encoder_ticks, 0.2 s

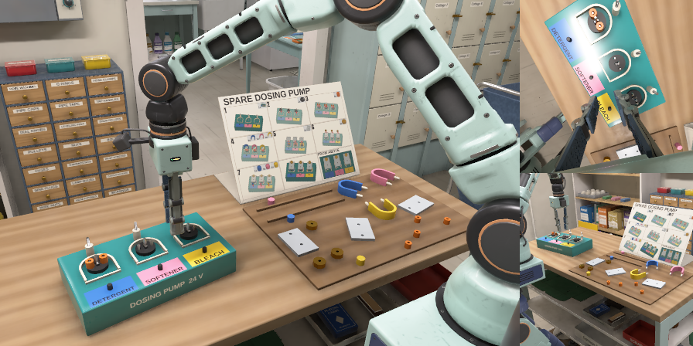R joints -19 39 23 85 -17 59 -39, 493 318 156, 1 1 -100, 100 -9 0, 33. Torso joints 344. Base. Camera -208 512 635, 78 -42 -46, -47 -88 3
1834,2495,2314,3016,1855,2715,1608,33,344,0,0,2048

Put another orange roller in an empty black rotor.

1900,2422,2299,3150,1882,2655,1630,33,344,0,0,2048
